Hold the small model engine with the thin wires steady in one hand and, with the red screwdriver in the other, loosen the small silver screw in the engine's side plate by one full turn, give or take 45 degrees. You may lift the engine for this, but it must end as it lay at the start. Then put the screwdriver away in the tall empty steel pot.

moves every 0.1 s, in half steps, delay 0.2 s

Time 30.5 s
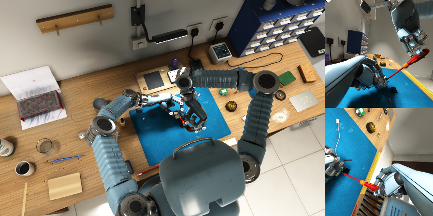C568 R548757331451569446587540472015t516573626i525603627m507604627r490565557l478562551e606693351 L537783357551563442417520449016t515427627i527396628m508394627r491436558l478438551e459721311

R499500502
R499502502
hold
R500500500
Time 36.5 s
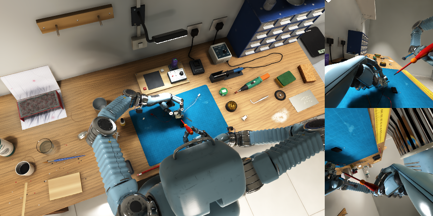C568 R549753323426465557433538436015t517572626i525603627m507603627r490565557l478562551e653693308 L537783357551563442417520448016t515427627i527396628m508394627r491436558l478438551e460721311

R448512501511486478500
R426520503511496483500
R413526503510504487500
R409530503510506487500
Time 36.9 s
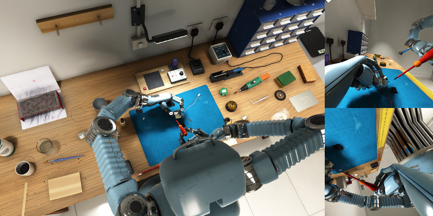C568 R541755323416473547447551432015t517572626i525603627m507603627r490565557l478562551e652693310 L537783357551563442417520448016t515427627i527396628m508394627r491436558l478438551e460721311

R409530503510506487500
R409530503510506487500
R416530502507506488500
R449520499504504491500
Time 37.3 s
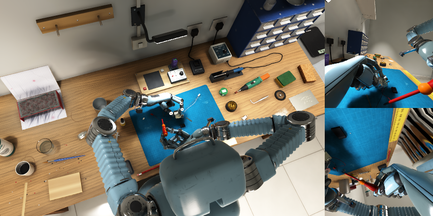C568 R519763324416478549449562440015t517572626i525603627m507603627r490565557l478562551e643715323 L537783357551564442417520448016t515427627i527396628m508394627r491436558l478438551e460721311

R484508498
R499502497
hold
hold
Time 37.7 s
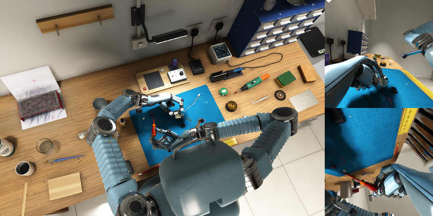C568 R512765324416480550451565442015t517572626i525603627m507603627r490565557l478562551e637721327 L537783357551564442417520448016t515427627i527396628m508394627r491436558l478438551e460721311

hold
hold
hold
R516494498500490494500
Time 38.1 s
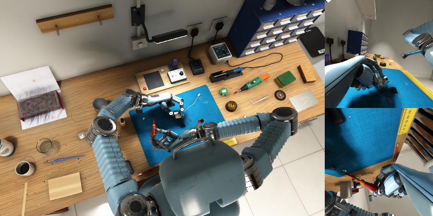C568 R512766324416481550451565442015t517572626i525603627m507603627r490565557l478562551e637721327 L537783357551563442417520449016t515427627i527396628m508394627r491436558l478438551e460721311

R531490497499480487500
R536486501498478482500
R535486503500478483500
R533486504499478485500
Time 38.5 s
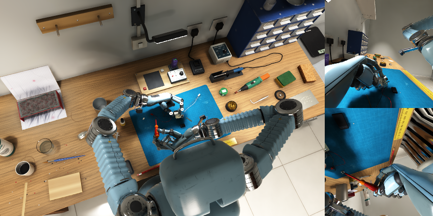C568 R516765323410486542461568438015t517572626i525603627m507603627r490565557l478562551e636710331 L537783357551563442417520449016t515427627i527396628m508394627r491436558l478438551e460721311

R535484503498476482500
R540482503499474480500
R543480504500472478500e467410498
R543480504501472477500e473426492
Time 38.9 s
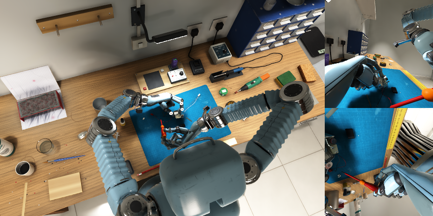C568 R525761323403500523484571432015t517572626i525603627m507603627r490565557l478562551e628680337 L537783357551563442417520449016t515427627i527396628m508394627r491436558l478438551e460721311

R541482505501472477500e478440491
R539482504498472478500e479454494
R539480504498472478500e485466494
R539480504500472478500e487472495
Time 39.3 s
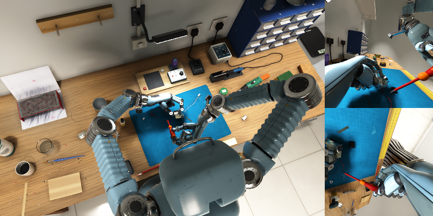C568 R533758323401514504507572431015t517572626i525603627m507603627r490565557l478562551e624669335 L537783357551563442417521449016t515427627i527396628m508394627r491436558l478438551e459722312

R539480504500472478500e486478497
R537480504500470478500e487484499
R536480506500470478500e486488503
R534482507500472478500e484492507
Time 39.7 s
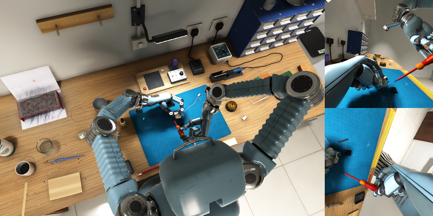C568 R542754323406530484533568435015t517572626i525603627m507603627r490565557l478562551e622662334 L537783357551563442417520449016t515427627i527396628m508394627r491436558l478438551e460721311

R528484506501472477500e476492512
R521488508502472477500e467496517
R510496513502474477500e458498525
R499504513504474478500e445502530
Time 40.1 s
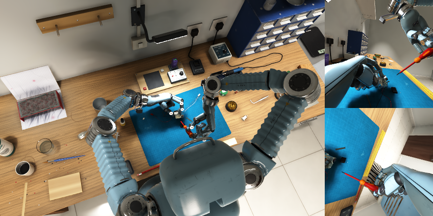C568 R550751323418545464557561445015t517572626i525603627m507603627r490565557l478562551e618660335 L538783357551563442417520449016t515427627i527396628m508394627r491436558l478438551e460721312

R492506514507474477500e441504531
R490508515507474477500e439510530
R489516522506476479500
R487526527505478481500
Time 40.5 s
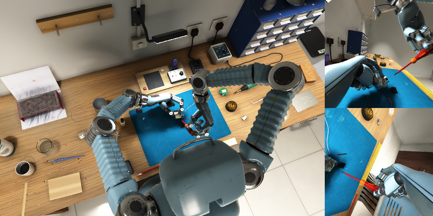C568 R550753326439561450579549463015t517572626i525603627m507603627r490565557l478562551e603661343 L537783357551563442417520449016t515427627i527396628m508394627r491436558l478438551e459721311

R490520520503484486500
R495506507
R500500500502500501500
hold
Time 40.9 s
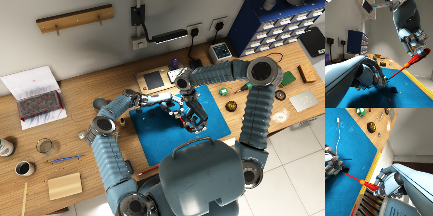C568 R549757330452568445587541474015t517572626i525603627m507603627r490565557l478562551e592663346 L537783357551563442417521449016t515427627i527396628m508394627r491436558l478438551e459721311

hold
hold
hold
R499498502
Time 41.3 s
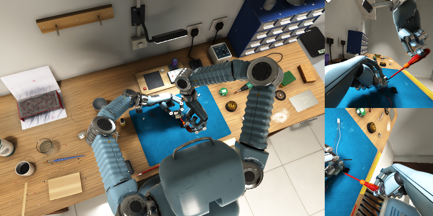C568 R549757330451568446587542474015t517572626i525603627m507603627r490565557l478562551e592663346 L537783357551563442417520449016t515427627i527396628m508394627r491436558l478438551e459721312

R499498504
R499498504
R499500502
hold
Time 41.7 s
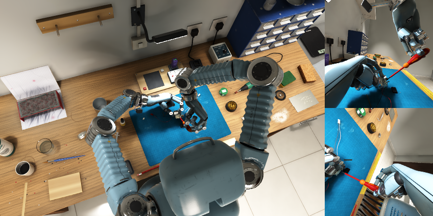C568 R549757331451568446587542474015t517572626i525603627m507603627r490565557l478562551e592663346 L537783357551563442417520449016t515427627i527396628m508394627r491436558l478438551e459721312

hold
R500500500
hold
hold
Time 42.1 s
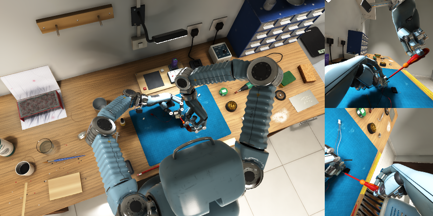C568 R549757331451568446587542474015t517572626i525603627m507603627r490565557l478562551e592663346 L537783357551563442417520449016t515427627i527396628m508394627r491436558l478438551e459721312

R500500500
hold
R499502502
R499504502
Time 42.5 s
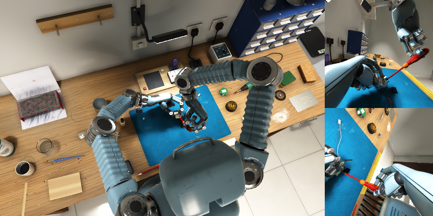C568 R549757331451568446587542474015t517572626i525603627m507603627r490565557l478562551e592663346 L537783357551563442417520449016t515427627i527396628m508394627r491436558l478438551e459721312

R499502502
hold
Rt500513495i498490497m500491496
hold
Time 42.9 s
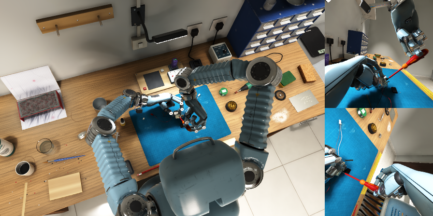C568 R548758331451568446587542474015t517572626i525603627m507603627r490565557l478562551e592663347 L537783357551563442417520449016t515427627i527396628m508394627r491436558l478438551e459721312

hold
hold
hold
hold
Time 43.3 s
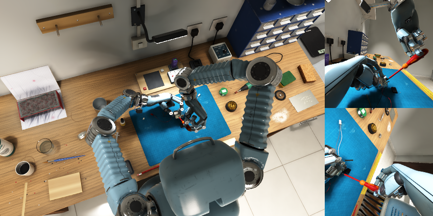C568 R548757331451568446587542474015t516572626i525603627m507603627r490565557l478562551e592663347 L537783357551563442417520449016t515427627i527396628m508394627r491436558l478438551e459721312

R500500500
R499502502
R499504502
hold
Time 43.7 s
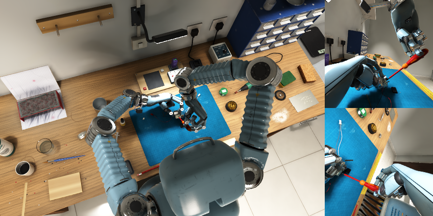C568 R548758332451568446587542474015t516572626i525603627m507603627r490565557l478562551e591663347 L537783357551563442417520449016t515427627i527396628m508394627r491436558l478438551e459721312

hold
hold
R499500502
R499502502
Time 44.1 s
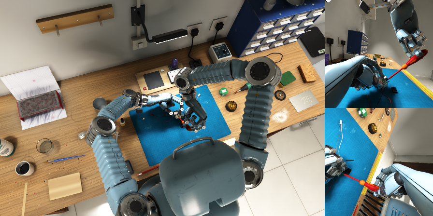C568 R548758332451568446587542474015t516572626i525603627m507603627r490565557l478562551e591664347 L537783357551563442417520449016t515427627i527396628m508394627r491436558l478438551e459721312

R499502502
hold
hold
hold
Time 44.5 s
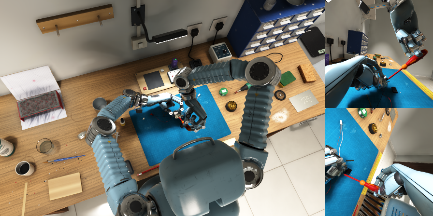C568 R548758332451568446587542474015t515572626i525603627m507603627r490565557l478562551e591664347 L537783357551564442417520448016t514427627i527396628m508394627r491436558l478438551e459721312

R503498499t503513495i499491498
R503496497
R501496496
R500496496
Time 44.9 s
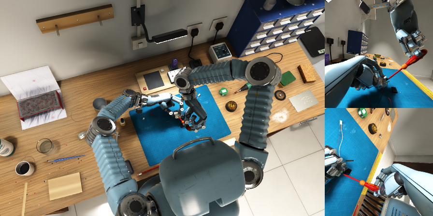C568 R549758332451568446587542474015t516572626i525603627m507603626r490565557l478562551e592664347 L537783357551563442417521449016t515427627i527396628m508394627r491436558l478438551e459722312

R501496496
hold
hold
hold
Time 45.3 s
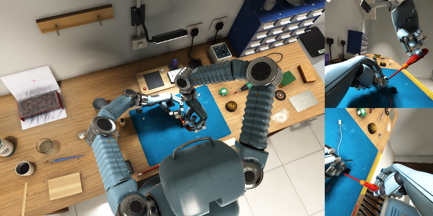C568 R549757331451568446587542474015t516572626i525603627m507603626r490565557l478562551e592663347 L537783357551563442417520449016t515427627i527396628m508394627r491436558l478438551e459721312

R502500501
R503498503
R503500503
hold
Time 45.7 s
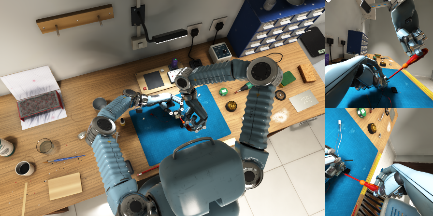C568 R549757331451568446587542474015t516572626i525603627m507603626r490565557l478562551e592663347 L537783357551563442417520449016t515427627i527396628m508394627r491436558l478438551e459721312

hold
hold
R499500502
R499502502
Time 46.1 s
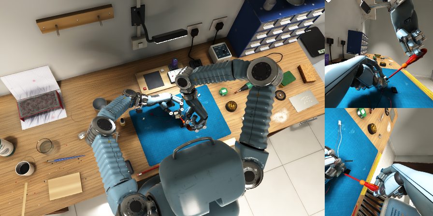C568 R549757332451568446587542474015t516572626i525603627m507603626r490565557l478562551e592663347 L537783357551563442417520449016t515427627i527396628m508394627r491436558l478438551e459721312

hold
R499502502
hold
R499502504
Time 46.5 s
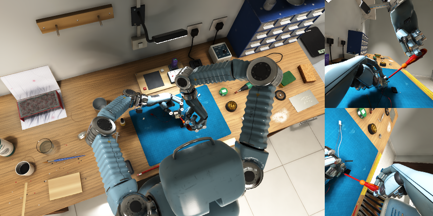C568 R549758332451568446587542474015t516572626i525603627m507603626r490565557l478562551e592664347 L537783357551564442417520449016t515427627i527396628m508394627r491436558l478438551e459721312

hold
R499502502
hold
hold
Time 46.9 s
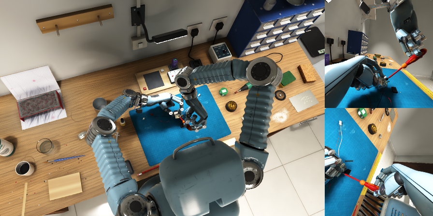C568 R549758332451568445587542474015t516572626i525603627m507603626r490565557l478562551e592664347 L537783357551564442417520448016t514427627i527396628m508394627r491436558l478438551e459722312

R502504501498512510500
R503506499495524519500
R505506498493528523500
R505506498495528524500
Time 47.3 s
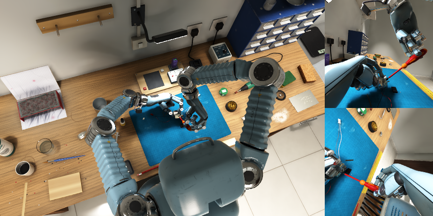C568 R549758332444565448583546468015t516572626i525603627m507603626r490565557l478562551e595664347 L537783357551563442417521448016t514427627i527396627m508393627r491436558l478438551e459722311

R505506498495528524500
R503506497493528523500
R503506497493528523500
R503506497493528523500e568530473
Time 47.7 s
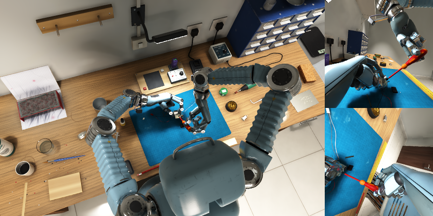C568 R549758331422549461563558448015t516572626i525603627m507603626r490565557l478562551e613669342 L537783357551564442417520448016t514427627i527396627m508393627r491436558l478438551e459722312

R503506497493528523500t502514495m499492498
R502506494493528523500
R500506494493528523500
R500506496493528523500
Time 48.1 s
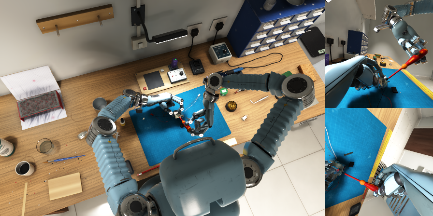C568 R549759331410534474543563435015t516572626i525603627m507603627r490565557l478562551e624673338 L537783357551564442417520448016t514427627i527396628m508393627r491436558l478438551e460721311

R501506496493528523500
R501506496495530524500
R500506496495528524500
R498506495494528521500
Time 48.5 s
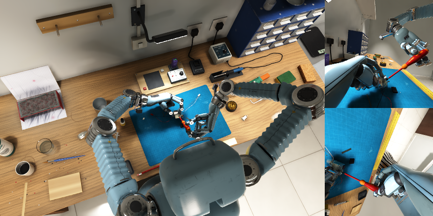C568 R548759331402517493516565426015t516572626i525603627m507603627r490565557l478562551e634678331 L537783357551564442417520448016t514427627i527396627m508393627r491436558l478438551e460721311

R498506495494528521500
R498506495493528523500
R498506495493528523500
R498506495493528523500
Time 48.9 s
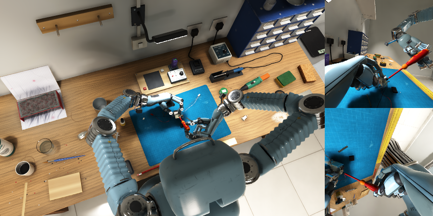C568 R548759330401498517485561422015t516572626i525603627m507603627r490565557l478562551e642683323 L537783357551564442417520448016t514427627i527396628m508393627r491436558l478438551e460721311

R498504495495528524500
R497504497493528523500
R495504496494528521500
R493504495494526521500
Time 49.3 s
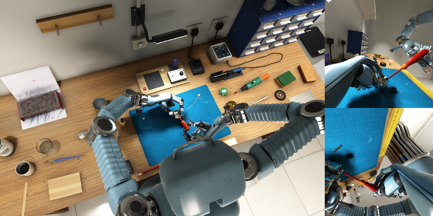C568 R547759330409482538459552425015t516572626i525603627m507603627r490565557l478562551e645687320 L537783357551564442417520448016t514427627i527396628m508393627r491436558l478438551e460721311

R494504493493526523500
R495504496493528523500
R493504495493528523500e497536514
R493504495493528523500
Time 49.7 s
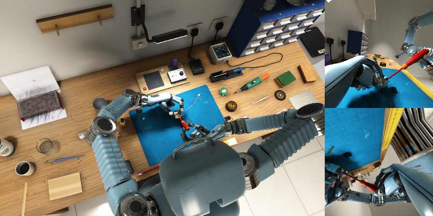C568 R547760330421471554439541433015t516572626i525603627m507603627r490565557l478562551e646691320 L537783357551564442417520448016t514427627i527396628m508393627r491436558l478438551e460721311

R493502497493528523500
R494502498494526521500
R496502499498516512500
hold
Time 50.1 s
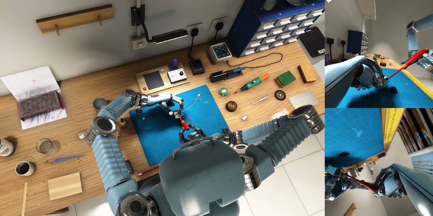C568 R546760330440462571420526446015t516572626i525603627m507603627r490565557l478562551e645701322 L537783357551564442417520448016t514427627i527396628m508393627r491436558l478438551e459721311

hold
hold
R508478484501492496500
R515460467504484491500
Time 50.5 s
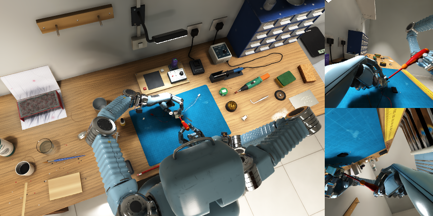C568 R546760329445461574416523450015t516572626i525603627m507603627r490565557l478562551e645705322 L537783357551564442417520448016t514427627i527396628m508393627r491436558l478438551e460721311

R515464472506478485500
R512480485507474481500
R508488495508474479500
R501492496511474478500
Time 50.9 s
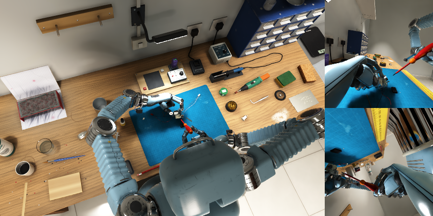C568 R549754324433464565426532441015t516572626i525603627m507603627r490565557l478562551e648695317 L538783357551563442417520449016t514427627i527396628m508394627r491436558l478438551e460722312

R477502498511478478500
R448512501510486480500
R426520503511496483500
R412526505511502487500
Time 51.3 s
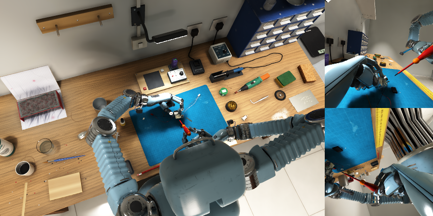C568 R545754323418472550443548433015t516572626i525603627m507603627r490565557l478562551e649686313 L538783357551564442417520449016t514427627i527396628m508394627r491436558l478438551e460721312

R409530503509504488500e460562564
R413532503507504488500
R432524499506504490500
R454516497505504493500
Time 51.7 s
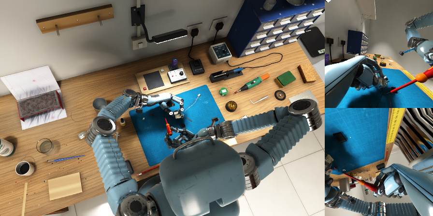C568 R524761324416477549448560438015t516572626i525603627m507603627r490565557l478562551e640701328 L537783357551563442417520448016t514427627i527396628m508393627r491436558l478438551e459721311

R461512489501498496500
R463512496501500496500e500602466
R467512507504506495500e499594463
R486508509e497548480
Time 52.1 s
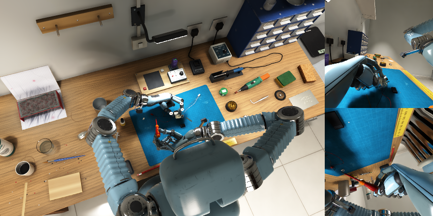C568 R515764323415479548451563439015t516572626i525603627m507603627r490565557l478562551e640715326 L538783357551564442417520449016t514427627i527396628m508394627r491436558l478438551e460721311

Re500514494
hold
hold
hold
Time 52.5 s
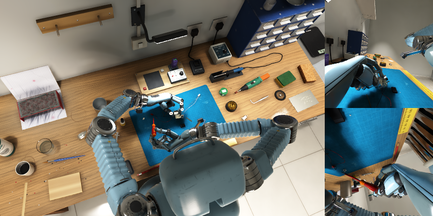C568 R512765324416480550450565442015t516572626i525603627m507603627r490565557l478562551e640728322 L537783357551563442417520449016t514427627i527396628m508394627r491436558l478438551e459722312

R506498496499494497500
R512496496500490494500
R515494499500490494500
R509494493500488494500
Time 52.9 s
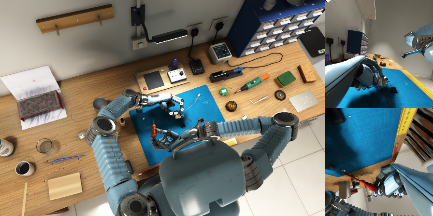C568 R513765324414481548453565441015t516572626i525603627m507603627r490565557l478562551e639725323 L538783357551563442417520449016t514427627i527396628m508394627r491436558l478438551e459721312

R509494493500488494500
R518494505501492492500e457392550
R524492511502492490500
R526490506501488487500
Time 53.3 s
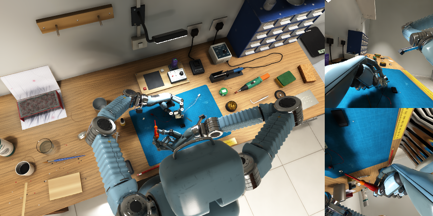C568 R516764323410486540462568437015t516572626i525603627m507603627r490565557l478562551e632701336 L537783357551563442417520449016t514427627i527396628m508394627r491436558l478438551e459721311

R526490499499484487500
R530486501499480485500e450396513
R538482502501474481500e458402499
R540482501500472478500e484428485
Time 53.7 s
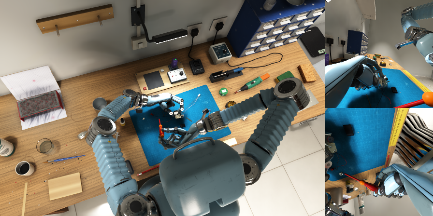C568 R521762323405494532473570434015t516572626i525603627m507603627r490565557l478562551e625684340 L537783357551563442417520449016t514427627i527396628m508394627r491436558l478438551e460722311

R538484502500474478500e506458479
R538486502502476479500e511472478
R540486503500474478500e509474482
R539482504500472478500e501474487
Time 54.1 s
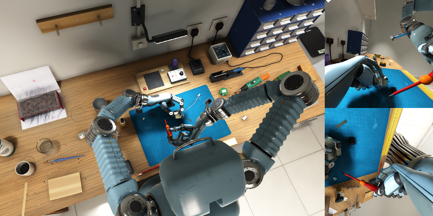C568 R530759323401508513497573432015t516572626i525603627m507603627r490565557l478562551e622668337 L538783357551563442417520449016t514427627i527396628m508394627r491436558l478438551e460722311

R539482504502472477500e493474491
R537482504501472477500e491480495
R537482504500472478500e488482498
R536482506502472479500e485486501
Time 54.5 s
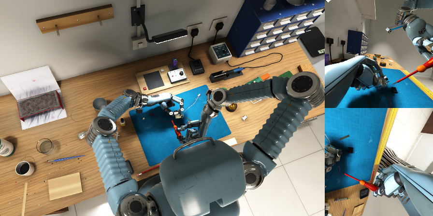C568 R539756322403524492523571434015t516572626i525603627m507603627r490565557l478562551e623662333 L538783357551563442417520449016t514427627i527396628m508394627r491436558l478438551e460721311

R535480505502472477500e484488502
R530482505501472477500e482492508
R522488509502472477500e473496515
R515494510502472477500e462496522
